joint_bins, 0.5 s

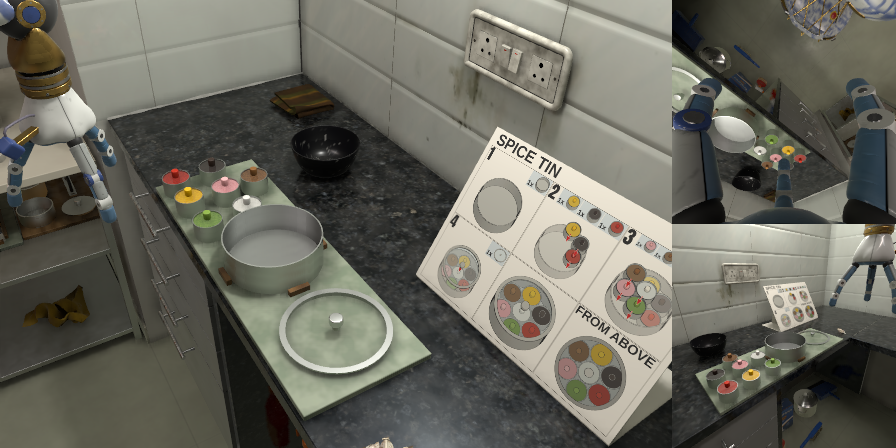R joints -20 6 -28 100 3 75 -99, 447 -41 283, 0 0 -100, 0 100 0, 142, tips 0 -82 147, 71 41 147, -71 41 147. Torso joints 540. Base. Camera 188 -793 766, 57 55 -61, 70 -72 0

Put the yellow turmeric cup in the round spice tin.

131 135 129 142 132 107 124 220 128 138 128 119 123 128 137 123 128 128 128 128 128
